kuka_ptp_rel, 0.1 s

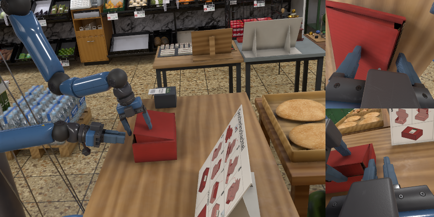R joints -26 -25 107 -80 -29 85, 468 -144 935, 98 -6 -21, -6 -100 0, 18. L joints -32 18 88 -7 -93 -62, 529 -38 911, 25 -2 -97, -97 6 -25, 76. Torso joints 743. Base. Camera 633 -1279 1538, 0 91 -41, 99 -4 -10

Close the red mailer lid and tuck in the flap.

L: PTP_REL {A1 0.29, A2 0.24, A3 -1.38, A4 0.72, A5 0.31, A6 -0.08}
L: GRIP(75.9)
